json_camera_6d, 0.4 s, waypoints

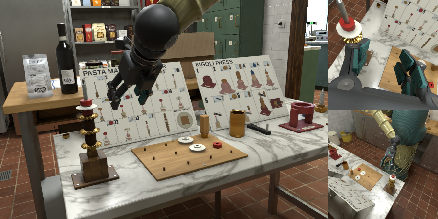R -95 -33 700, -35 53 77, 84 -18 51, 65. Camera 373, -4 -96 -27
{"arm": {"position": [-0.095, -0.033, 0.700], "rotation": [-0.412, -0.827, 0.383, 0.839, -0.181, 0.513], "gripper": 0.065}}

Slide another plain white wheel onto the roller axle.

{"arm": {"position": [0.019, -0.013, 0.798], "rotation": [-0.412, -0.825, 0.386, 0.841, -0.182, 0.510], "gripper": 0.065}}
